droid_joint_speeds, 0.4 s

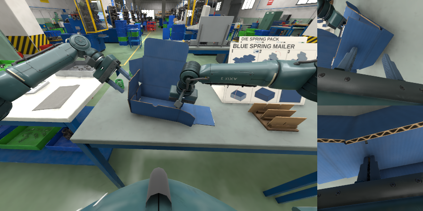R joints 103 31 -104 100 -94 73 -99, 510 -98 17, 27 4 -96, 18 98 9, 3. L joints 90 42 -75 73 127 -86 39, 528 145 130, -12 -70 -71, -13 72 -68, 60. Torso joints 246. Base. Head 0 40. Camera 112 0 363, 76 0 -64, 0 -100 0

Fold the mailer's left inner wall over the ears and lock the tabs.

[0.00, 0.00, 0.00, 0.00, 0.00, 0.00, 0.00, 1.00, 0.11, -0.23, -0.13, 0.13, -0.27, 0.07, 0.09, 0.46, -0.001, 0.000, 0.000, 0.000, 0.00, 0.00]
